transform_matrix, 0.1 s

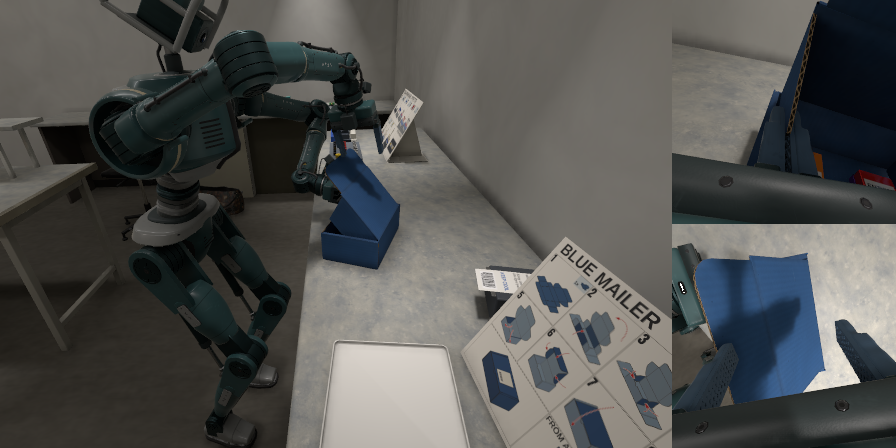R 479 51 273, 20 18 -96, 97 -18 16, 92. L 481 138 108, 98 -13 -13, -12 -99 7, 2. Base. Camera 586 -865 551, -17 86 -47, 98 18 -4
right matrix: 0.142 0.970 0.197 0.479 0.967 -0.178 0.180 0.051 0.210 0.165 -0.964 0.273; gripper: 0.092
left matrix: 0.134 -0.121 0.984 0.481 0.052 -0.990 -0.129 0.138 0.990 0.069 -0.126 0.108; gripper: 0.002
base: 0.000 0.000 0.000

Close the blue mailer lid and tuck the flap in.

right matrix: 0.155 0.974 0.164 0.468 0.964 -0.185 0.191 0.051 0.216 0.128 -0.968 0.249
left matrix: 0.150 -0.113 0.982 0.482 0.043 -0.992 -0.121 0.139 0.988 0.060 -0.144 0.104; gripper: 0.000
